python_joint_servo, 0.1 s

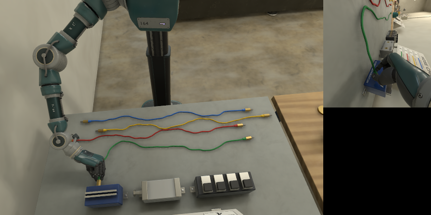R joints 66 39 -102 53 -11 37 16, 673 -177 44, 70 19 -68, -26 97 1, 0, tips 18 38 124, 16 58 126, 7 46 62, -10 43 56, -22 42 51. Torso joints 843. Base. Camera 843 142 910, -53 -9 -85, -10 99 -4
arm.servo_j([1.143, 0.676, -1.786, 0.920, -0.197, 0.654, 0.283])
arm.gripper.move(0.000)
arm.move_thumb(0.018, 0.038, 0.124)
arm.move_index(0.016, 0.058, 0.126)
arm.move_middle(0.007, 0.046, 0.062)
arm.move_ring(-0.010, 0.043, 0.056)
arm.move_little(-0.022, 0.042, 0.051)
torso.move(0.843)
base.move(0.000, 0.000, 0.000)

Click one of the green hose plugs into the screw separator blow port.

arm.servo_j([1.145, 0.630, -1.776, 0.837, -0.193, 0.684, 0.282])
arm.move_thumb(0.019, 0.065, 0.111)
arm.move_index(0.022, 0.030, 0.112)
arm.move_ring(-0.010, 0.042, 0.056)
